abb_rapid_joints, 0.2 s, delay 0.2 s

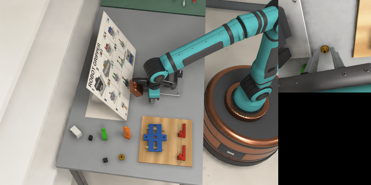R joints 0 6 105 0 69 17, 700 0 852, 0 0 -100, 30 95 0, 34. Camera 1012 660 2082, -18 -49 -85, -95 32 2
MoveAbsJ [0.0,5.8,104.5,-0.2,69.2,17.5], vmax, fine, tool0;
g_MoveTo 34.0;

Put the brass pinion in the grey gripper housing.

MoveAbsJ [-0.1,6.1,105.3,-0.3,68.2,17.5], vmax, fine, tool0;
